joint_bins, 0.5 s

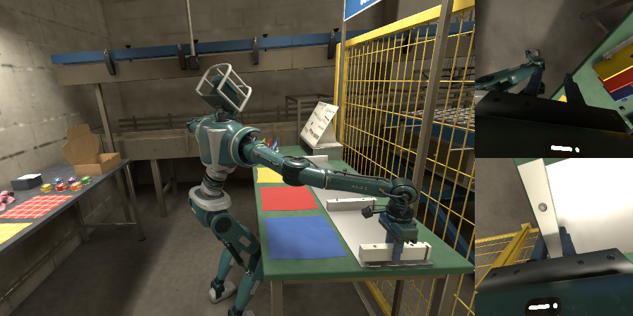R joints 111 98 -114 43 91 -86 -24, 189 -792 27, 0 1 -100, 51 86 1, 24. L joints 102 91 -82 131 104 -106 -59, 287 362 154, -1 -1 -100, 98 -18 -1, 42. Torso joints 353. Base. Camera -498 -1112 559, 45 84 -30, 87 -49 -7

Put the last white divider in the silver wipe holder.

125 124 112 122 144 138 125 0 128 127 128 128 128 128 129 97 128 128 128 128
